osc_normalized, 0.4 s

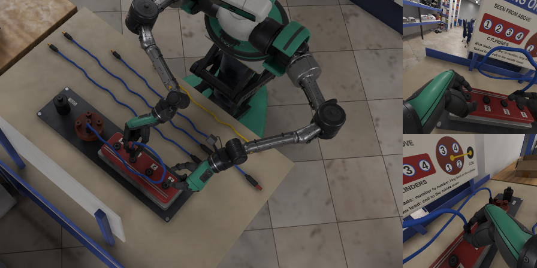R 703 36 138, 65 30 -70, 42 -91 0, 5, tips 15 33 125, 16 60 125, 6 45 63, -10 43 55, -22 42 51. L 683 181 125, 27 -75 -60, -94 -34 0, 15, tips 15 -26 124, 15 -68 125, 6 -43 74, -10 -40 66, -22 -39 60. Base. Camera 1101 449 1559, -37 -18 -91, -62 78 10

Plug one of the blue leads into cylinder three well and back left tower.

[0.002, -0.001, -0.023, -0.029, 0.093, 0.000, 1.00, 0.002, 0.007, -0.004, -0.001, 0.006, 0.005, 0.000, 0.000, 0.000, 0.000, 0.000, 0.000, 0.000, 0.000, 0.000, 0.000, 0.000, 0.000, 0.000, 0.000, 0.000, 0.69, 0.000, 0.000, 0.000, 0.000, 0.000, 0.000, 0.000, 0.000, 0.000, 0.000, 0.000, 0.000, 0.000, 0.000, 0.000, 0.000, 0.000, 0.000]
